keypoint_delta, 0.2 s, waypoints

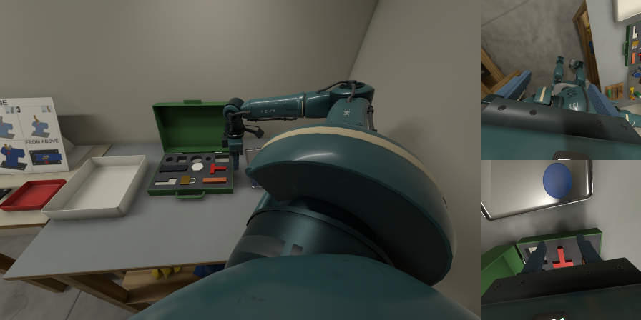R -21 437 503, -1 100 1, 11 1 -99, 59. L -327 -44 -92, 0 100 0, 50 0 87, 110. Base. Head -60 41. Camera 519, 0 65 76, 100 0 0

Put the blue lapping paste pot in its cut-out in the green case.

R555499497497500504503500496 L500500500 B500500500
